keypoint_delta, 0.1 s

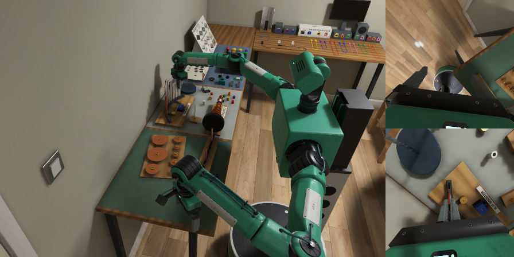R -83 1002 1721, 0 100 0, 69 0 -73, 4. L -14 832 594, 0 100 0, -46 0 89, 110. Base. Camera 1116, 0 62 78, 100 -1 0

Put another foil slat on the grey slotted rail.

R500503501490499508509499490 L500500501 B500500500
